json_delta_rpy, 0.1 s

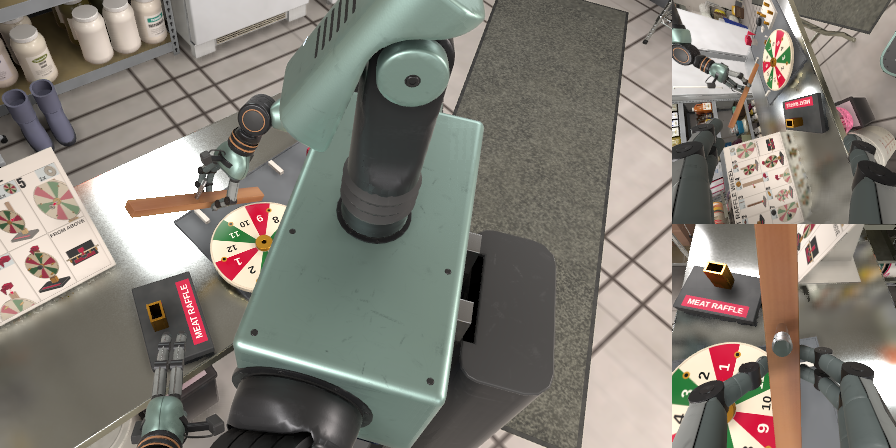R 425 -371 149, 38 38 -84, 78 -62 7, 25, tips 0 -22 144, 12 21 146, -12 21 146. L 298 57 247, 28 -77 -57, -19 54 -82, 126, tips 0 75 145, 12 -74 147, -12 -74 147. Base. Camera 40 304 1127, 8 -58 -81, -97 -25 8

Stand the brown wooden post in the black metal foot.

{"right": {"position": {"x": 1.1, "y": 18.5, "z": 7.5}, "rotation": {"roll": 2.8, "pitch": -2.5, "yaw": -0.9}, "grip": 0.08}}
